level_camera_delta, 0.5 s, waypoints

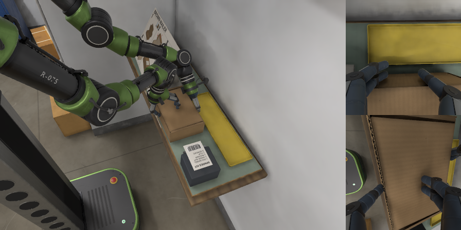R -5 789 679, 34 93 13, 87 -36 34, 74, tips 0 -47 145, 12 44 147, -12 44 147. L 127 806 734, 29 95 8, 25 0 -97, 60, tips 0 39 145, 12 -38 147, -12 -39 147. Base. Camera 885, 2 77 63, 100 -2 0

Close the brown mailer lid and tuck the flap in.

R499499513501500499484t500512500i500500500m500500500 L493501509500501500501t500501500i500500500m500501499 B500500500
